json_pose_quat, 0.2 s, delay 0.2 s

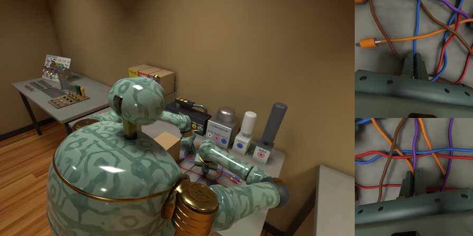R 492 -97 22, 30 9 -95, 33 -94 2, 6. L 579 33 20, 9 -39 -91, -97 -24 1, 5. Base. Camera -136 -348 732, 70 50 -51, 60 -80 4
{"right": {"position": [0.492, -0.097, 0.022], "rotation": [0.018, -0.974, -0.165, -0.156], "gripper": 0.006}, "left": {"position": [0.579, 0.033, 0.020], "rotation": [0.129, 0.771, -0.602, 0.161], "gripper": 0.005}, "base": [0.000, 0.000, 0.000]}

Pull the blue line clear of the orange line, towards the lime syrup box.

{"right": {"position": [0.493, -0.117, 0.026], "rotation": [0.017, -0.974, -0.165, -0.156], "gripper": 0.000}, "left": {"position": [0.579, 0.077, 0.023], "rotation": [0.130, 0.760, -0.618, 0.156], "gripper": 0.000}}
